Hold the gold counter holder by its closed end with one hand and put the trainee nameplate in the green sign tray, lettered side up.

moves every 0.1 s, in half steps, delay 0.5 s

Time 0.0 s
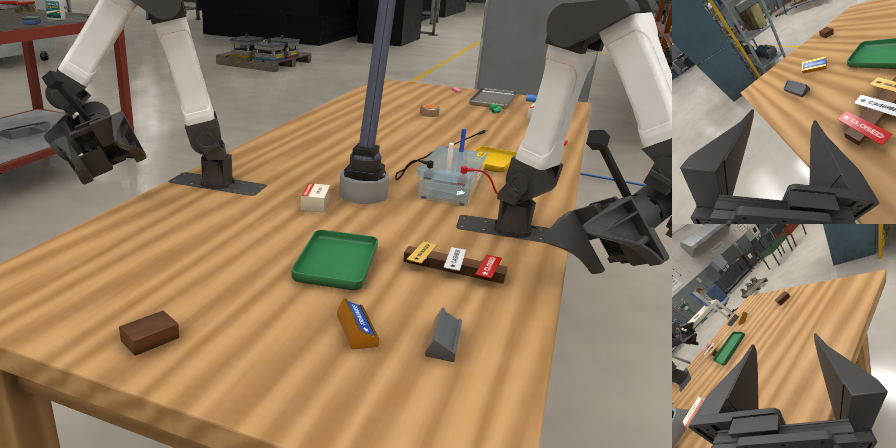C524 R400579492542529414411531468075 L578583441425529440469564570075

hold
R507502498500496503500 L497498498500502497500
R517504495501490508500 L492494497499502494500
R532508492502480517500 L485492493500506490500
R546514490503470525467 L477492490500508484479
R557520489502460532500 L470494486499512482500
R564526489503452538500 L464496487500514477500
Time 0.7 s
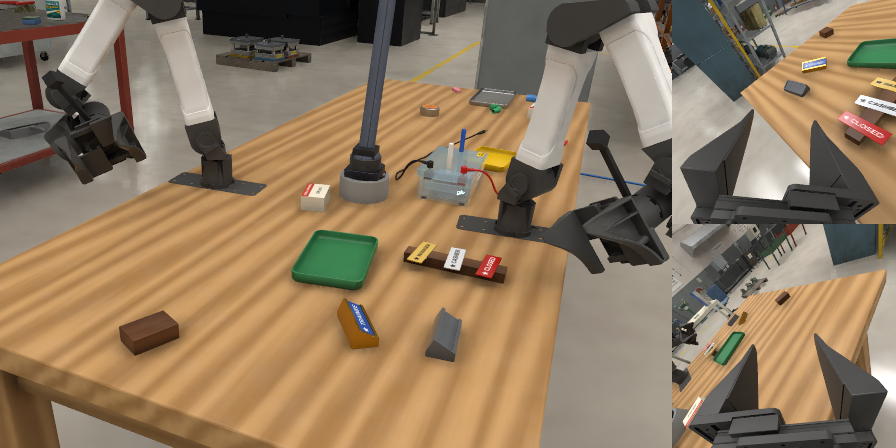C524 R400579492542529414411531467075 L578583441425529440469564570075

R566530494502450540500 L461498485499514476500
R561532497501448541500 L460500483500514474500
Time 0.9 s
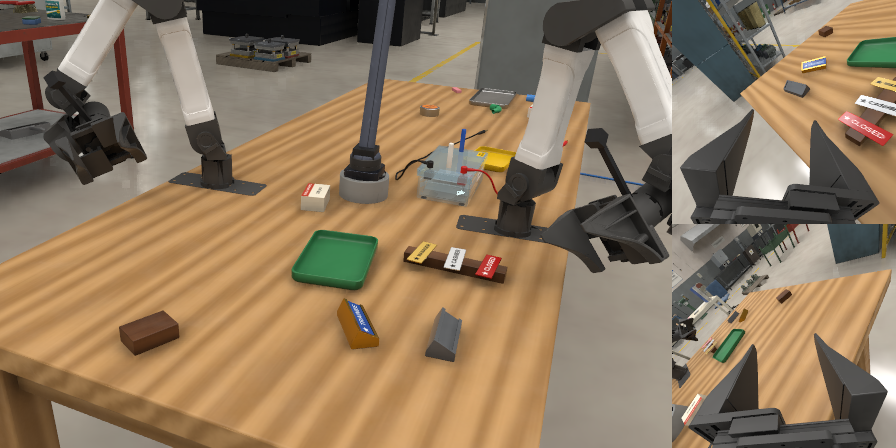C524 R403579491545532417411527462075 L576582440425531441472565570075

R556534500498448542500 L460500483498514473500
R553536504498446542500 L461502485500516474500
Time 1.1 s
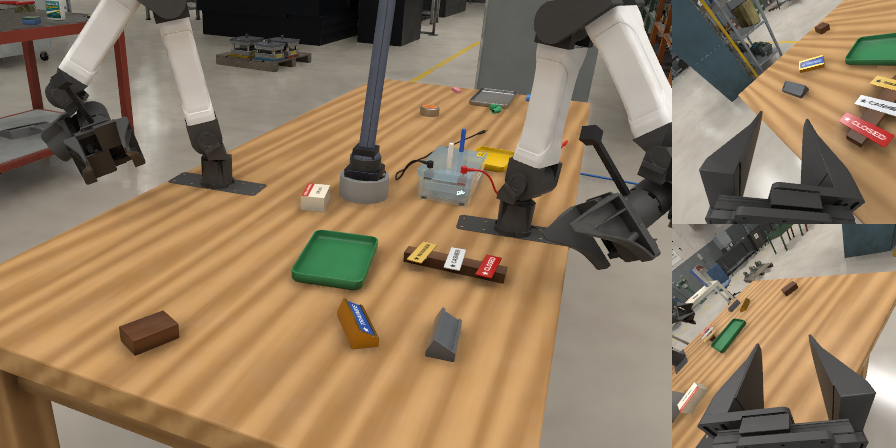C524 R408581490551537423414519452042 L574581439425535444478567571054

R551538507496446540500 L460502486500516474500
R546538506495448542500 L463504486500516474500
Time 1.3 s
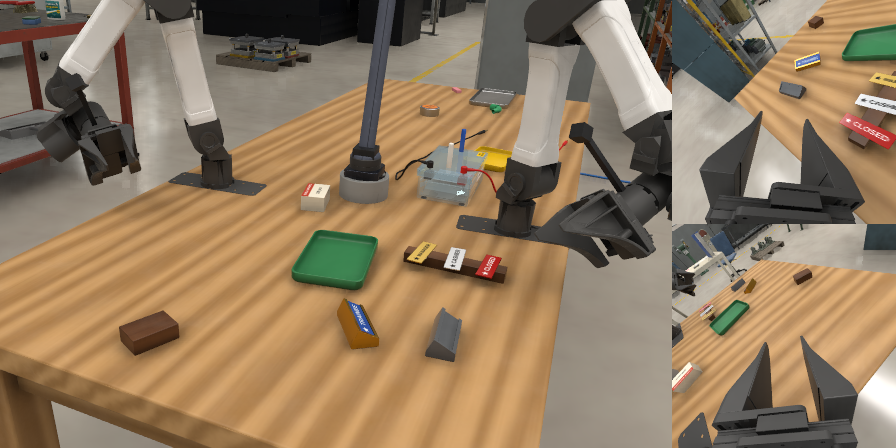C524 R414584489558545432421509439042 L570581438425540447486569571054

R541536507493448541500 L461506485498516473500
R533534506492448539500 L462506483500516474500
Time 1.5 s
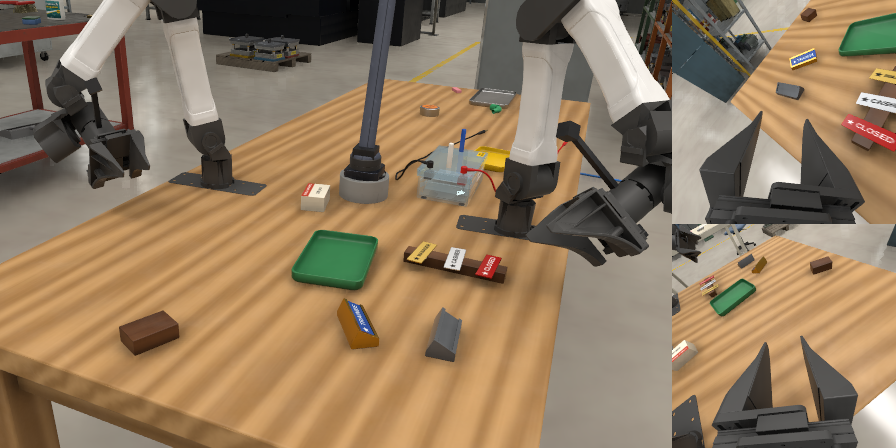C524 R419587489562553442432499427042 L566580436427546450495570571054

R528534507492448539500 L461506485500514474500
R523536506491446541500 L461504485500514474500
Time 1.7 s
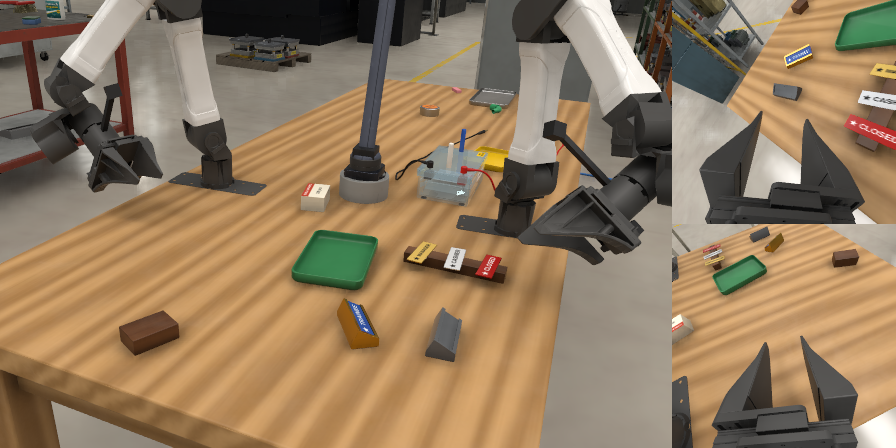C524 R424590489564560452446491416042 L563581434428551453504570571054

R522534505488446541500 L461506485500514474500
R519532502486448540500 L463506486500516474500
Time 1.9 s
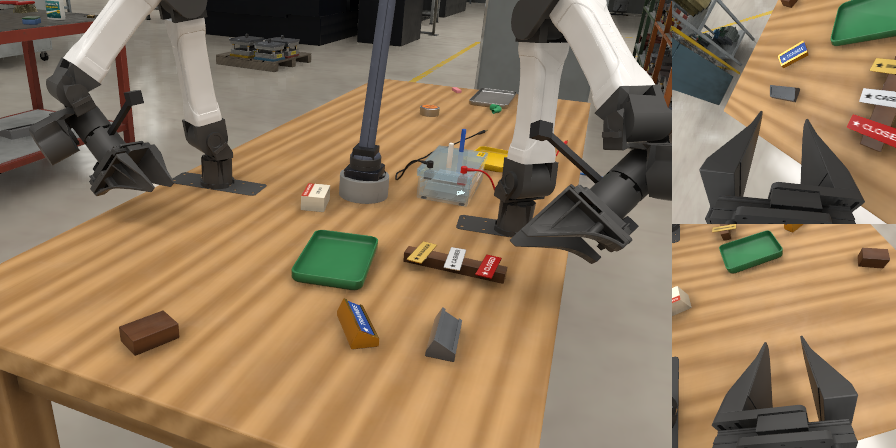C524 R428593490563568462463483409042 L559581432430557456514570570054

R514530498486448537500 L463506486500516474500
R511528493485448539500 L461506485500516474500
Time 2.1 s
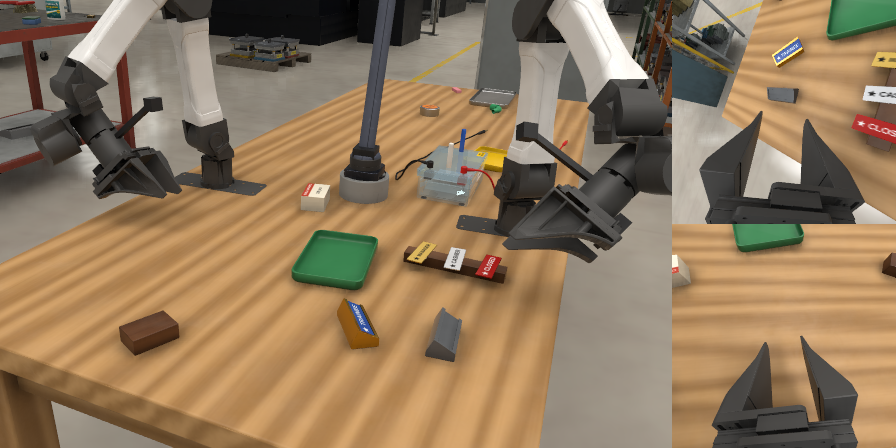C524 R431597490559575470481477405042 L555581431433562459523569569054

R510526490485448539500 L461508485500516474500
R511522486483448538500 L463510486499516476500
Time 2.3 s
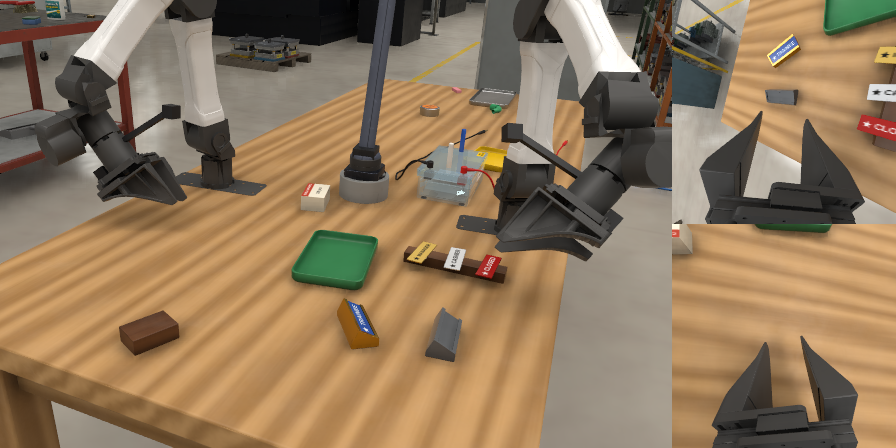C524 R433600491553581478502472404042 L552582429437568462532567567054

R512518481483448538500 L463512486497516475500
R512514479482450536500 L464512487498514473500
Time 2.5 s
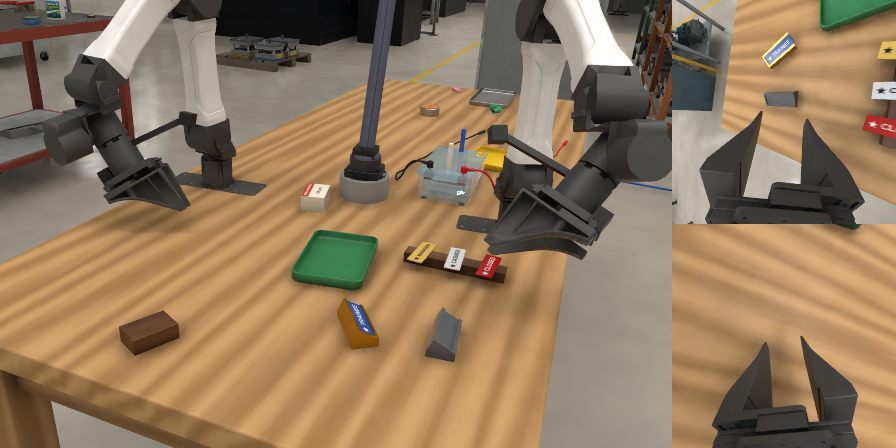C524 R435603491546587482521470407042 L548582428441572465540564565054

R511510476479450537500 L464512484500514474500
R512506471479450537500 L464512484500516474500
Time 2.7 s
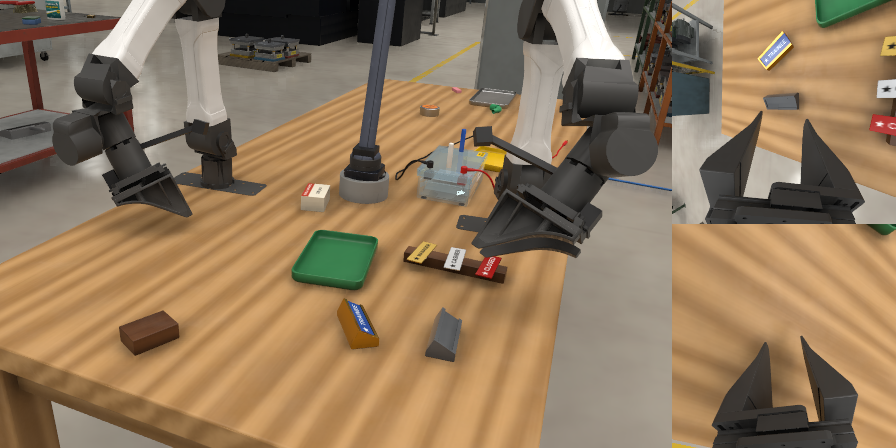C524 R436605490538591485540469414042 L544583426445577467548561563054

R516502467476448537500 L464514484500516474500
R518498464476450537500 L465514483498516473500
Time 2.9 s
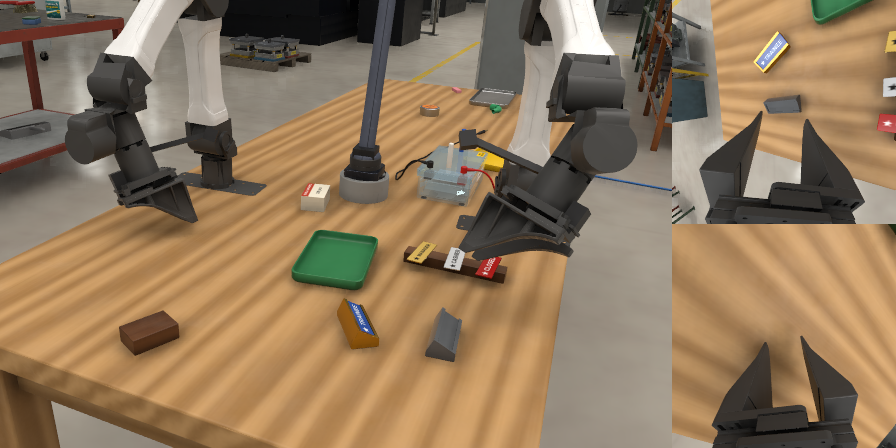C524 R437607488531594485554470421042 L542583425449580469554559560054

R524494460474450536500 L465514483500514474500
R531488458473452535500 L464512482499514476500
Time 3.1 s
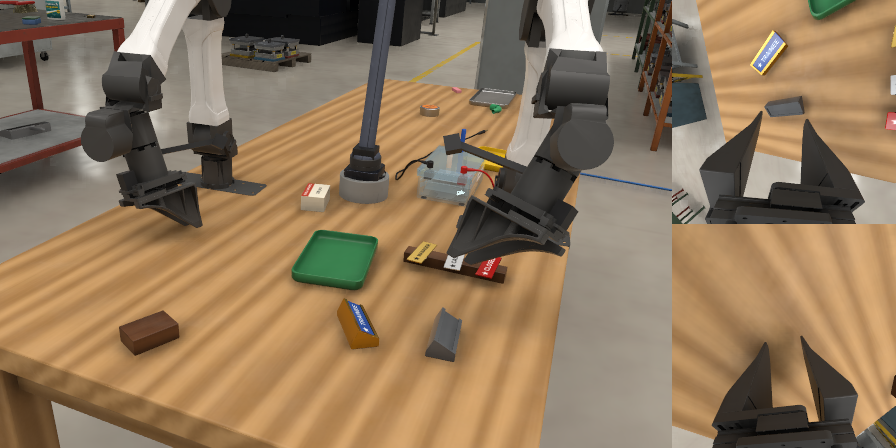C524 R438608486520596483572474436042 L537585423456585471563553557054

R538482458472452536500 L462514483499516476500
R543478458470452535500 L464514484498516473500
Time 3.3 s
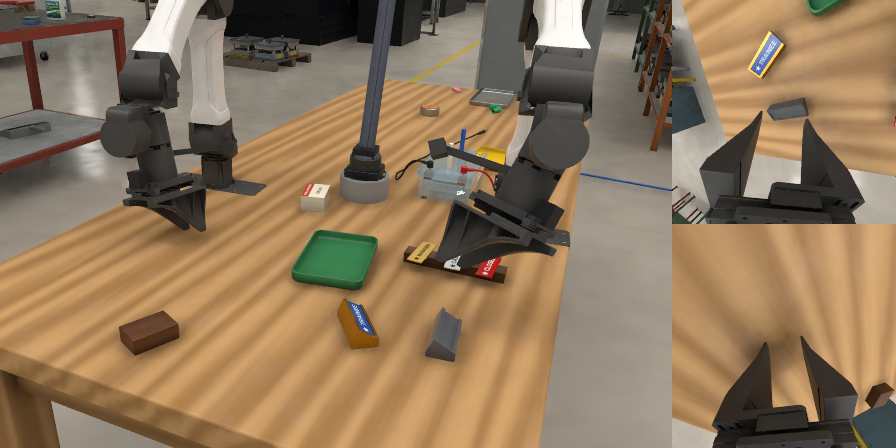C524 R440608483512597479585479451042 L534586421461588473570547553054

R551472461468452534500 L465514483498516473500
R558466462467454532500 L465514483500514474500
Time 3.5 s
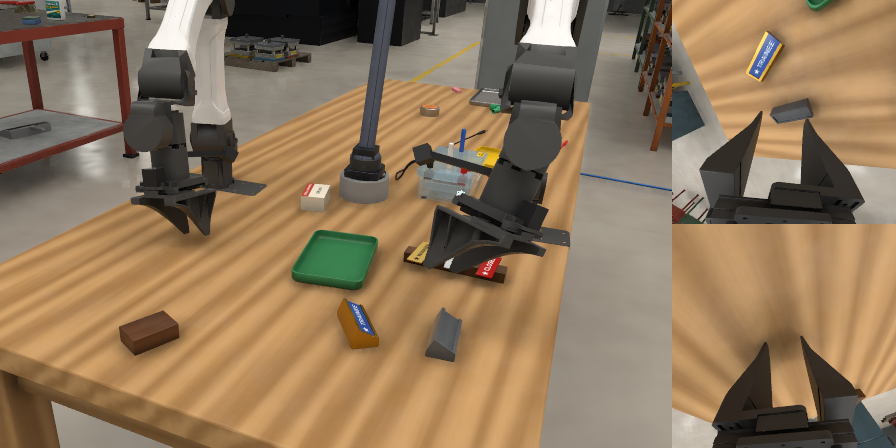C524 R442608479504596472593487467042 L530587420467591474576542549054

R567458464464456533500 L464516482500514474500
R574452467462456532500 L464518482500514474500
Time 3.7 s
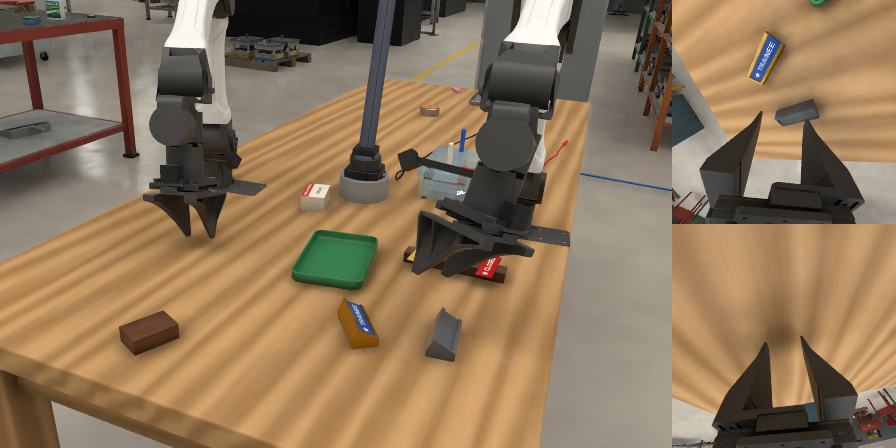C524 R444607476500594466597493479042 L528588418472592474580538547054

R580446476461456530500 L465520483499516476500
R585442486461458527500 L464522484499516476500
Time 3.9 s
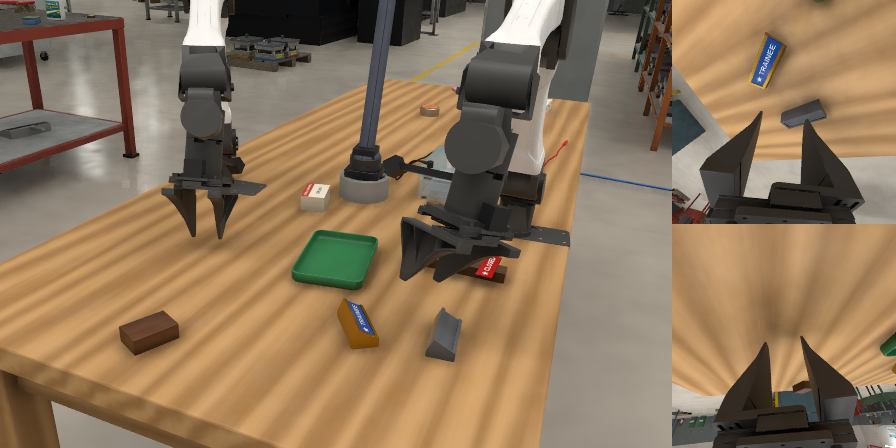C524 R450604471494589454600506498042 L523590416480595475586529541054

R585440493460462525500 L468522485499514476500
R576448501465470518500 L473518486500510480500
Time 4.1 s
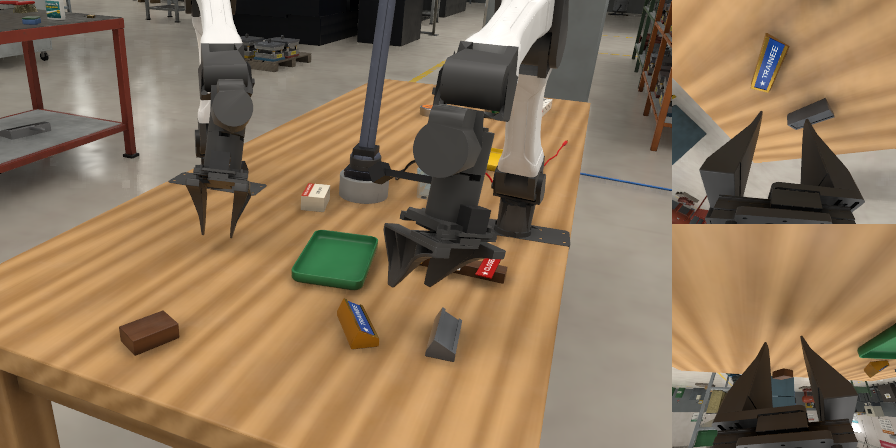C524 R456600467492582443598517511042 L520591414487596476590522537054

R561460507472478513500 L479516491500508484500
R543470511480484510500 L487514494500506490500
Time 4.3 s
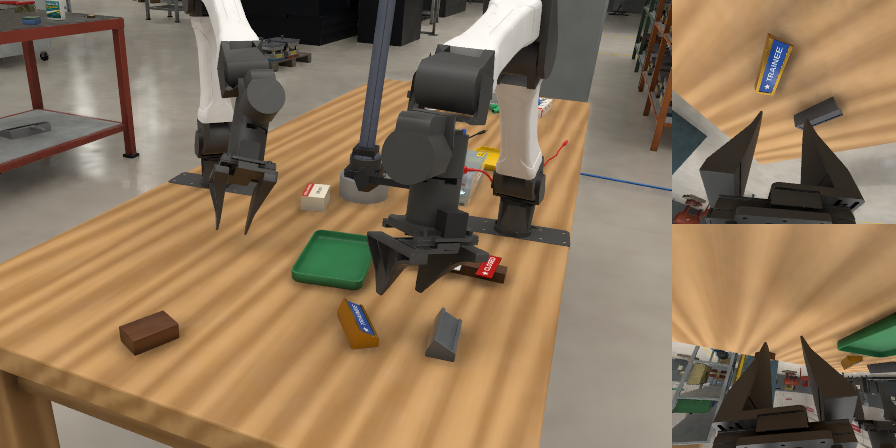C524 R463595465493574433593529522042 L516593413493597475593515533054

R525482507488490506500 L494510498501504493500
L496506499
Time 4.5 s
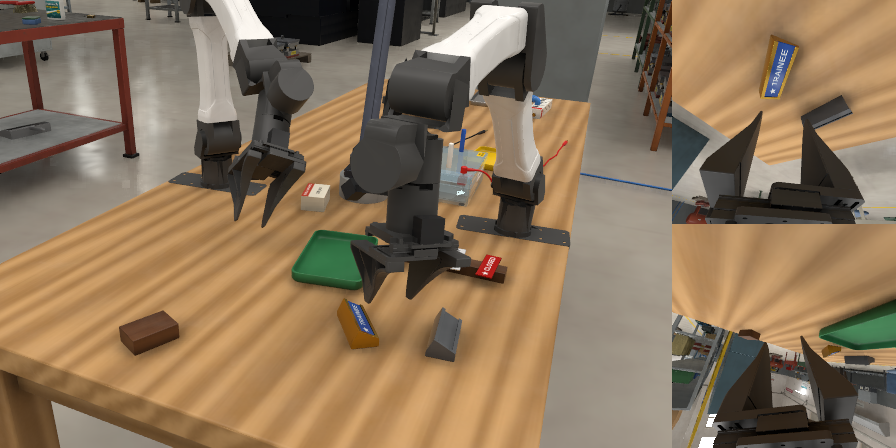C524 R471590464497564423587540529042 L513595411499597475596508528054

R504496501
hold
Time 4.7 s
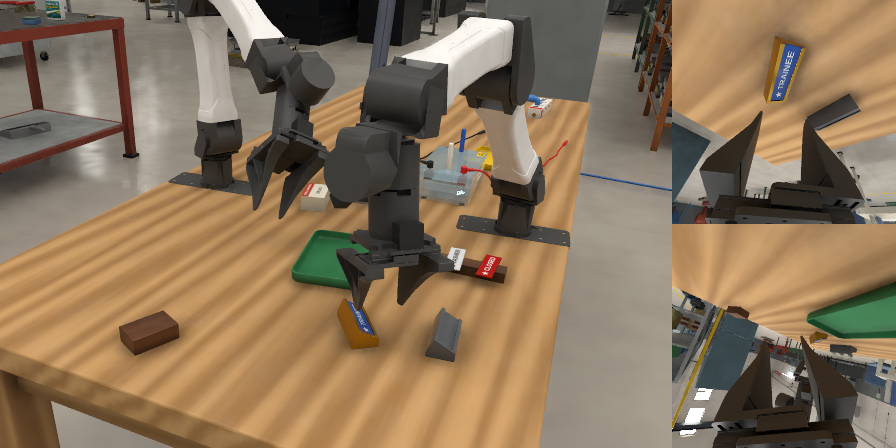C524 R477586464500556417582547532042 L511596410503597475597503525054

hold
L498508503498502499500
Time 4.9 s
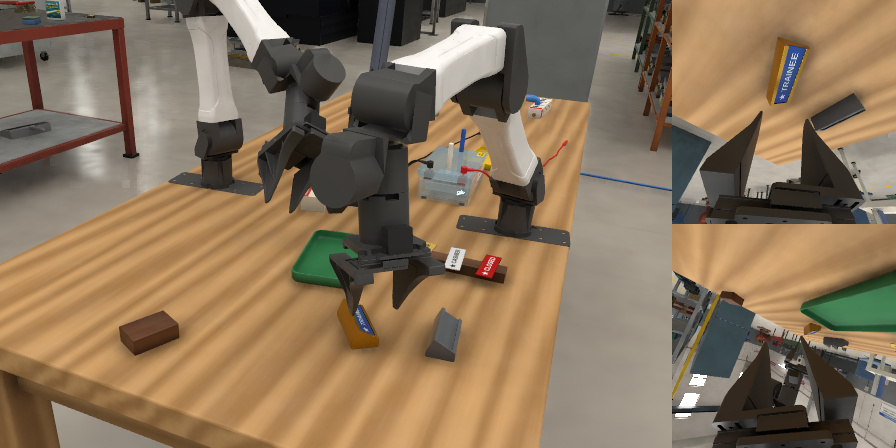C524 R480584465502552415580550533042 L510597410505597475597501524054

L492520504496506502500
L489530504495508503500
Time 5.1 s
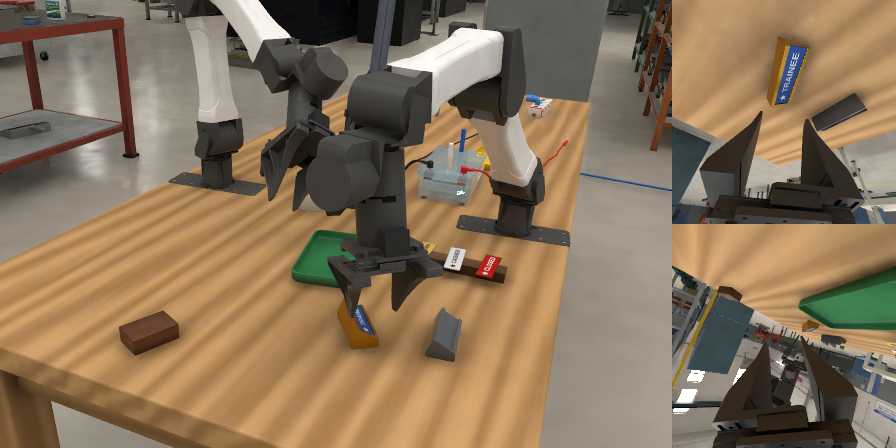C524 R481583465503552414580551533042 L509598409506597475597501524054

L488534503493508502500
L489534504494506501500
L493532502496504502500
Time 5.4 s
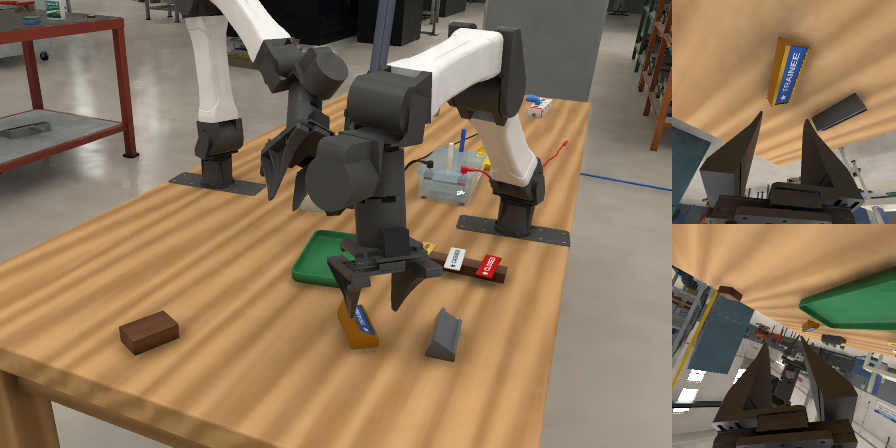C524 R481583465503552414580551533042 L509598410506596474597501524054

L497528500
L498520499500502500497
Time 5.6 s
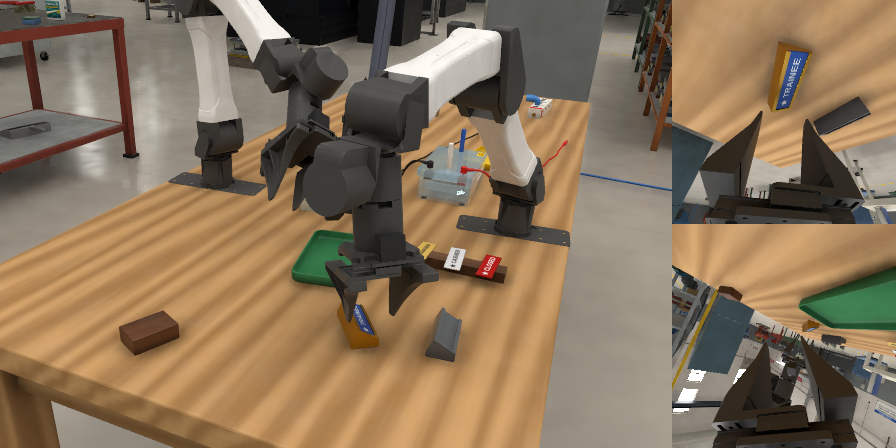C524 R481583465503552414580551533042 L508601410504596473598502521054

L498510499500502500496
hold
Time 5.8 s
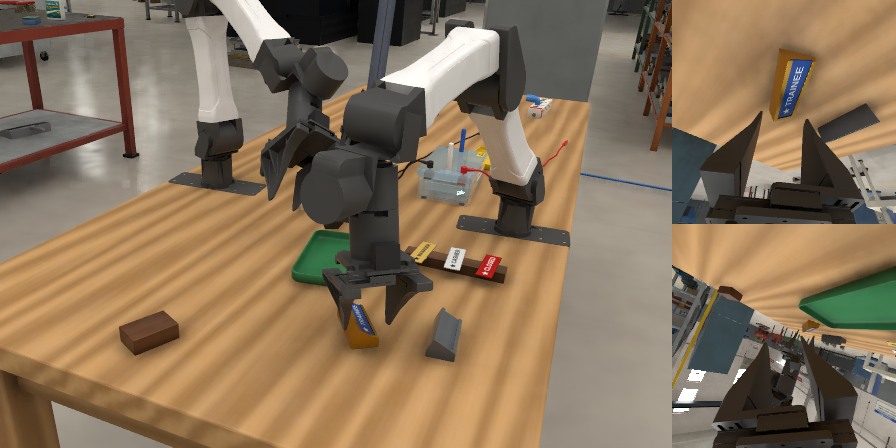C524 R481583465503552414580551533042 L507604410503596471598503519054

L500504500500500500497
hold
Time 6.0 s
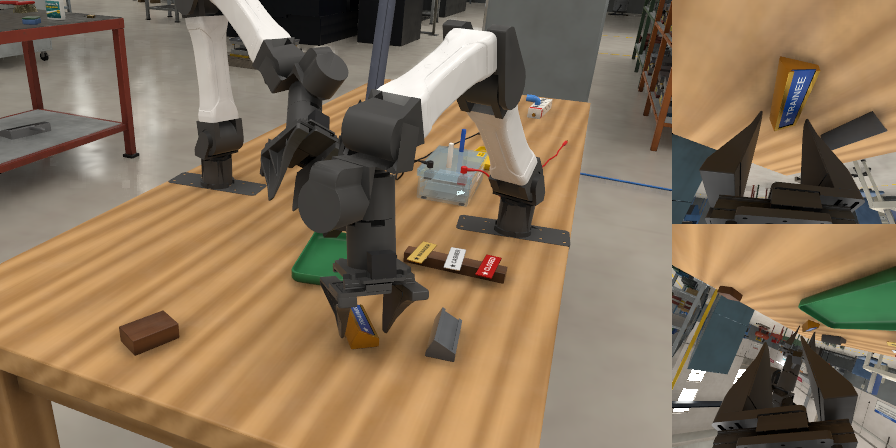C524 R481583465503552414580551533042 L507607411502595470598503519054

L500502500500500500497
hold
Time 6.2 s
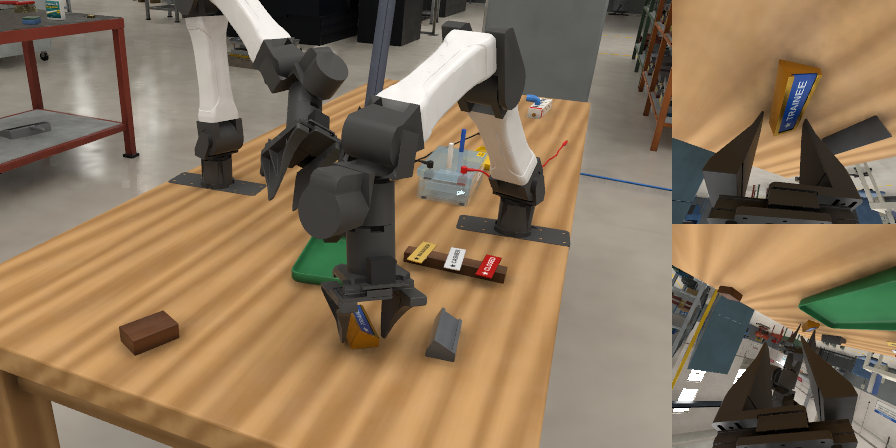C524 R481583465503552414580551533042 L507608410502595470598503518050

L499502502500500500497
hold
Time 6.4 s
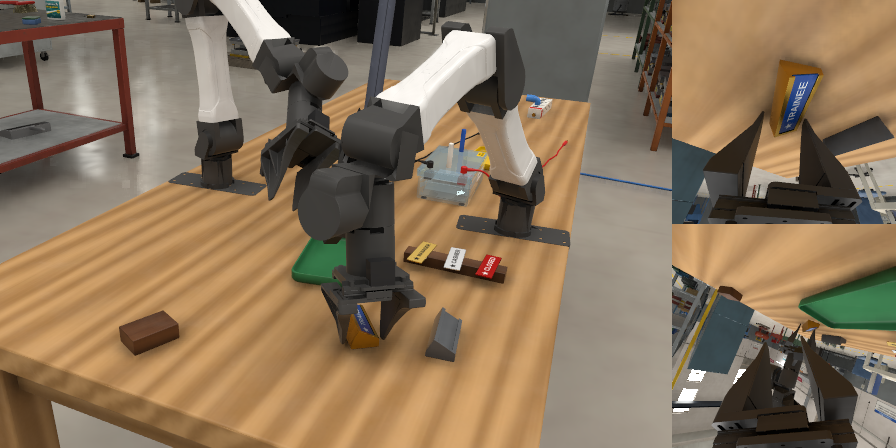C524 R481583465503552414580551533042 L507608410502595470598503518047

L500502500500500500497
hold
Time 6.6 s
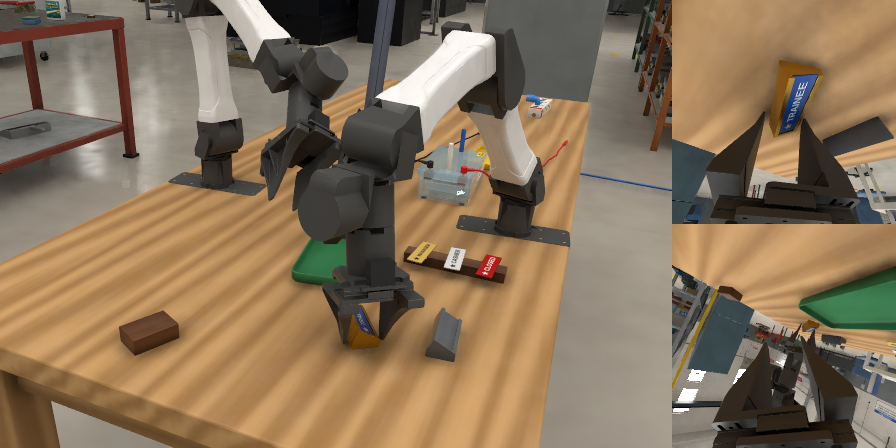C524 R481583465503552414580551533042 L507608410503595470598503518044

L500500500500500500497
hold
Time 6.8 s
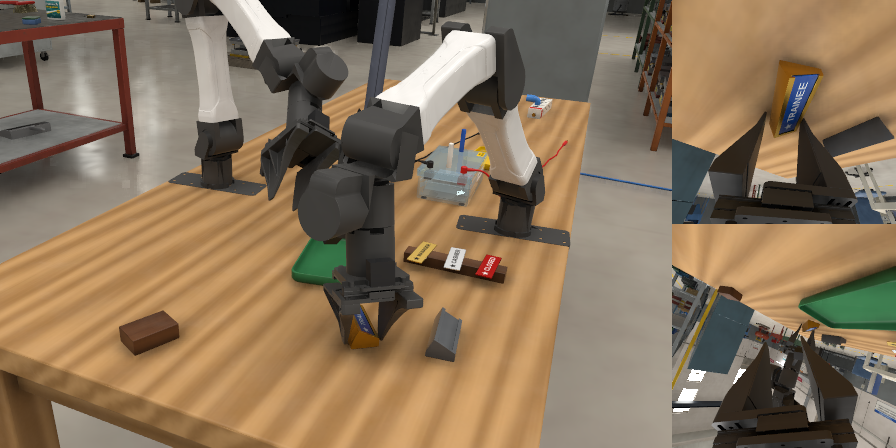C524 R481583465503552414580551533042 L507608410502595470598503518041

hold
hold
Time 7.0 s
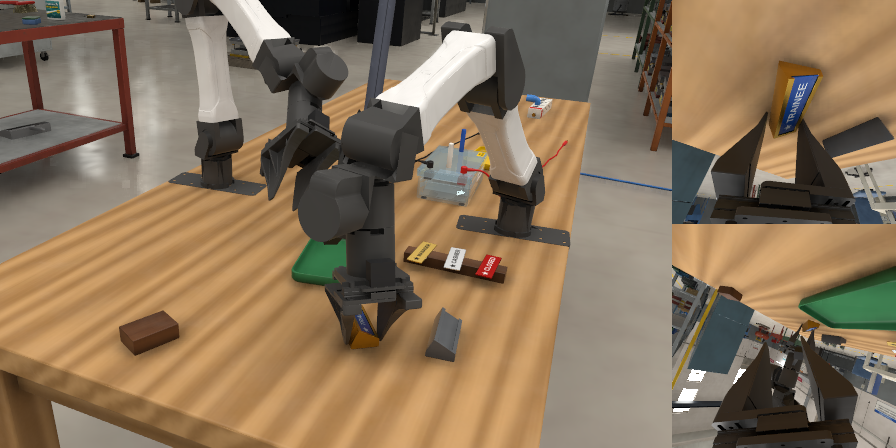C524 R481583465503552414580551533042 L507608410502595470598503518038

hold
L500492500497498500500
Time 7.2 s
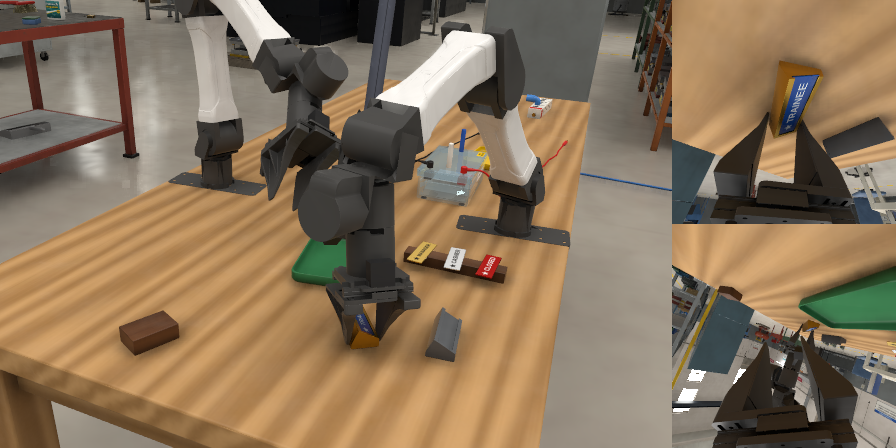C524 R481583465503552414580551533042 L507608410503595470598503518036

L501482498493494499500
L505468497488488499500
L508458496487484497500
L508460496487484497500
L507472498491488498500
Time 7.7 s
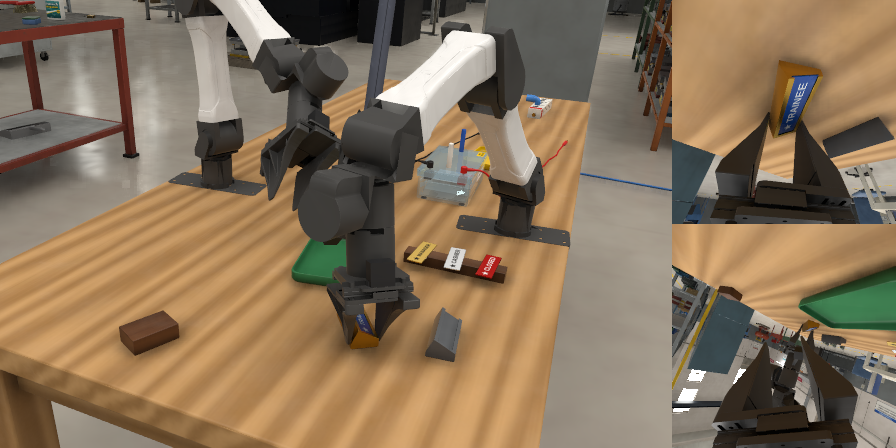C524 R481583465503552414580551533042 L507608410503595470598503519036

L504482498494494501500
hold
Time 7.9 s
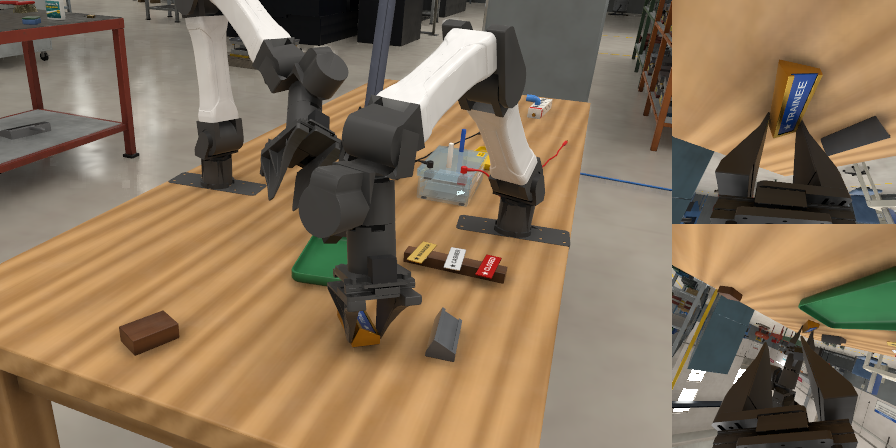C524 R481583465503552414580551533042 L507606410504594467598503522036

hold
hold
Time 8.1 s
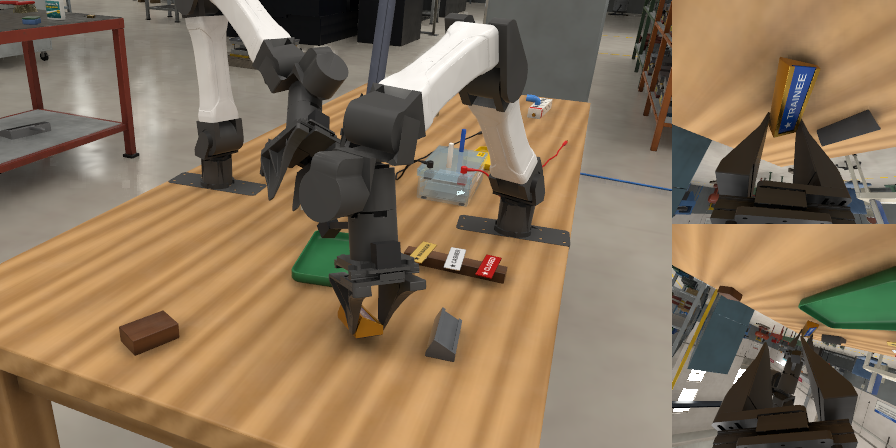C524 R481583465503552414580551533042 L508602410507593464596503527036

L498496499497500500492
L498494499
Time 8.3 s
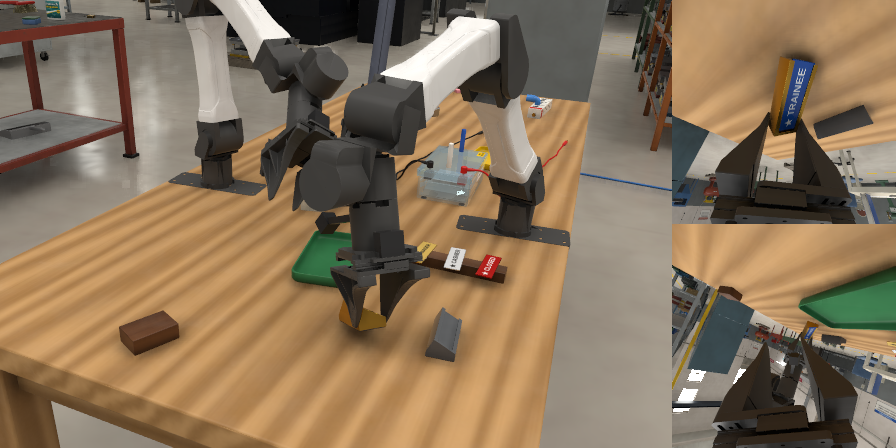C524 R481583465503552414580550533042 L509601410508592462596503529036

L498490499496500499500
L498484499491498498500
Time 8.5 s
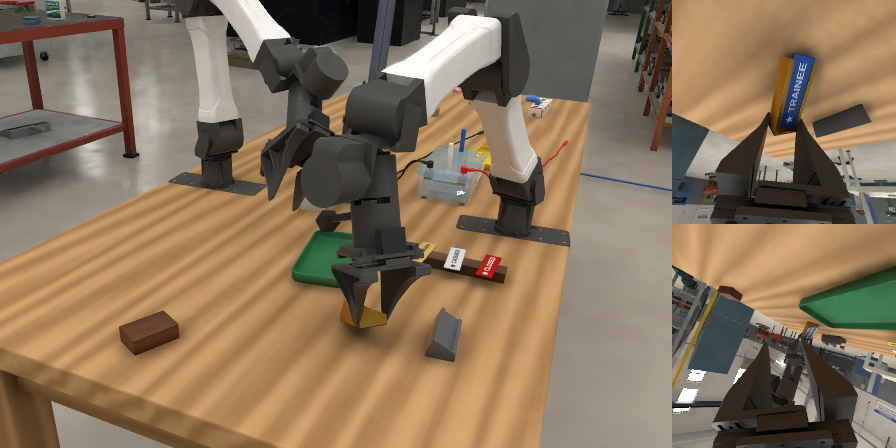C524 R481583465503552414580550533042 L509601410508592462596503529036

L497478500488498499500
L498478499490500500500
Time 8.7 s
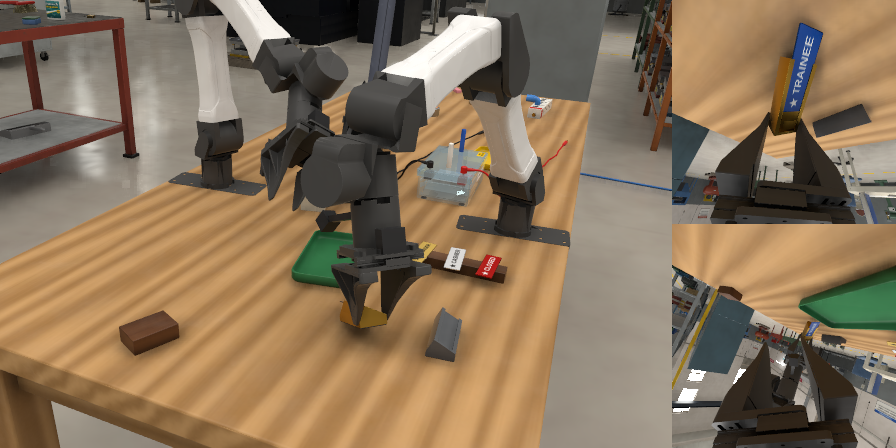C524 R481583465503552414580550533042 L509600410508592462596503529036

hold
hold
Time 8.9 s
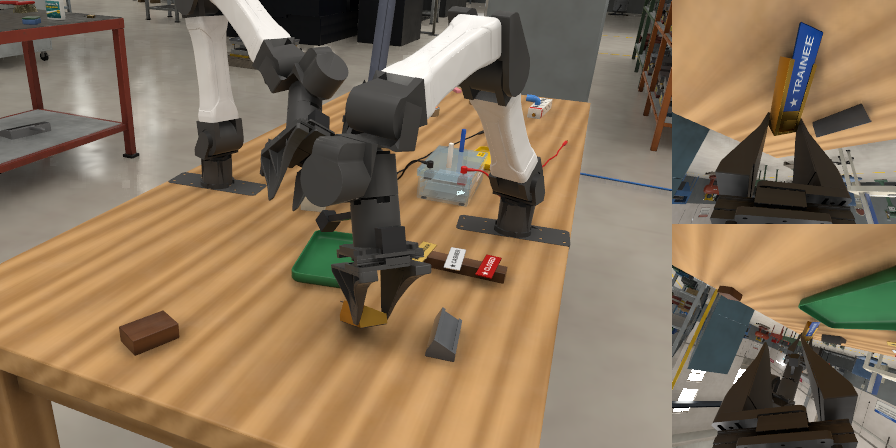C524 R481583465503552414580550533042 L509600410508592461596503529036

hold
R501502498 L498488496493500499500
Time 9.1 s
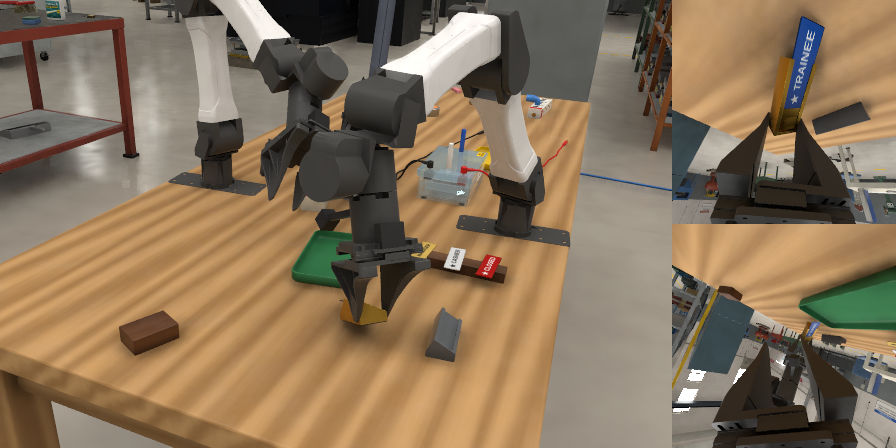C524 R481583465503552414580550533042 L509599411510591459596503529036

R507502498498500499500 L498482496487500497500
R511504496498498499500 L499478494484500498500
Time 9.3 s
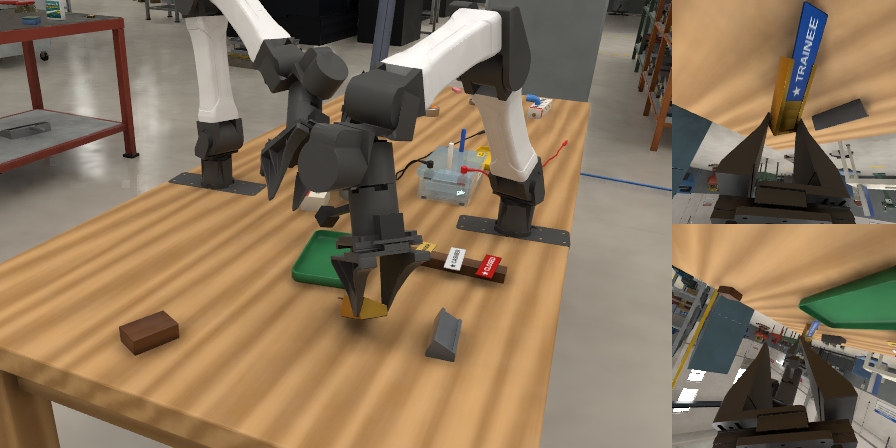C524 R481583465503552414580550533042 L509597411510590457596504529036

R513506493 L501480493486498499500
R515508494498496499500 L499484494490498500500
R515508494 L499490494
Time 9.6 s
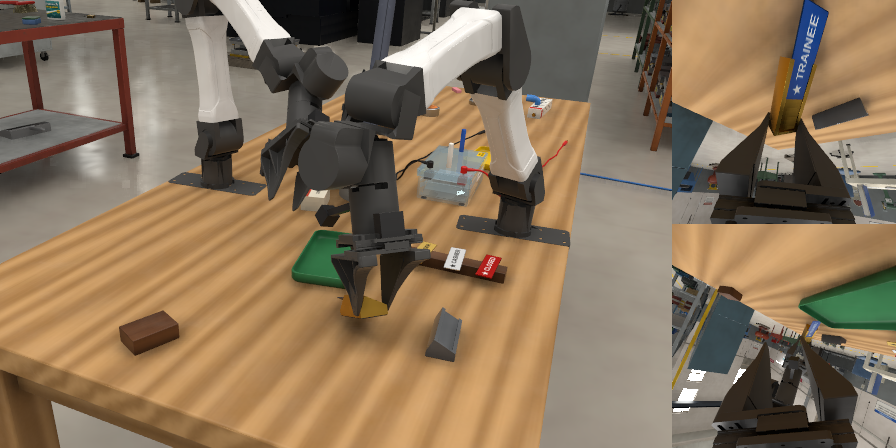C524 R481583465503552414580550533042 L509597411510590457596504529036

R517508495497496500500 L499502492506500502500
R517510495 L501512488516502505500
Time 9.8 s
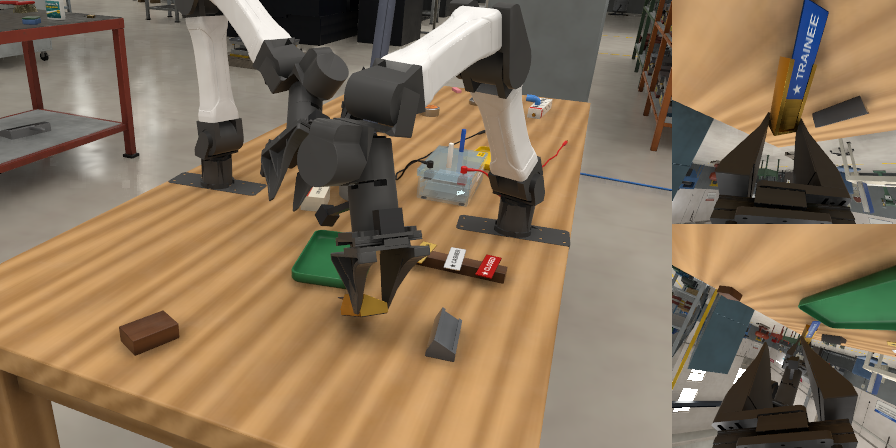C524 R481584465503551414580550533042 L509596411511588453596503529036

R517508495498496499500 L501520486525502510500
R517508495 L504522485531502512500
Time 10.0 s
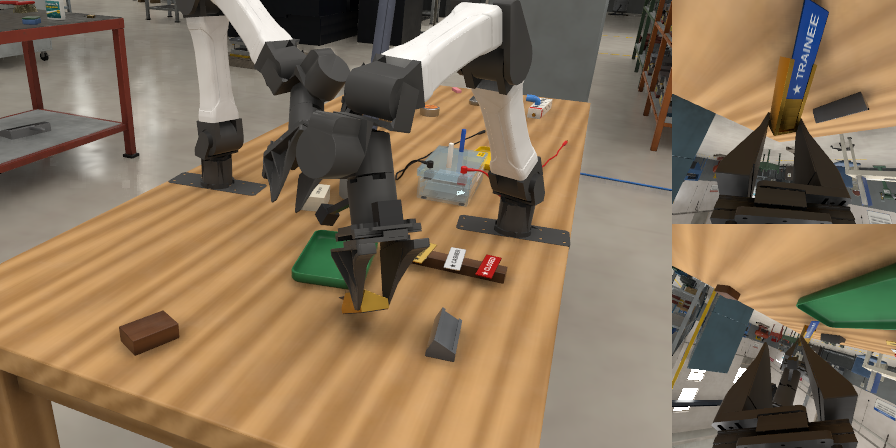C524 R482584465504551414580550533042 L509594410512586450596504529036

R517508495498496499500 L504520488534500512500
R515510494 L504514495534500512500
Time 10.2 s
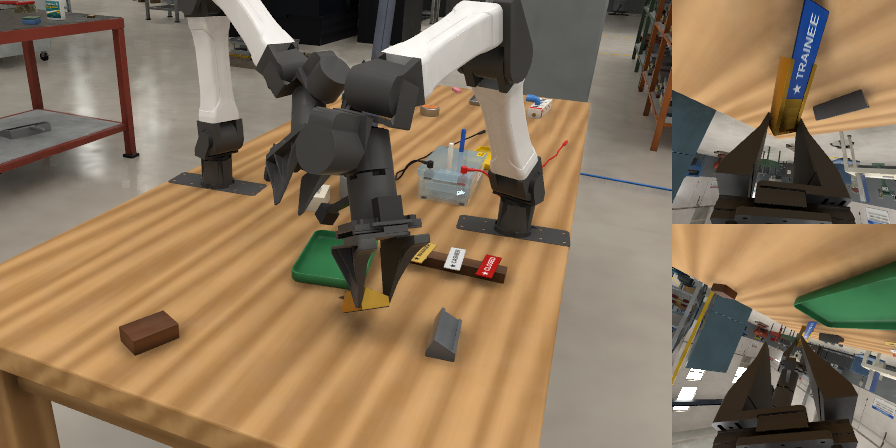C524 R484585464505550414580550534042 L509594410512586450596504529036

R516510492498496499500 L499492517528496509500
R516510492 L495468542521490509500
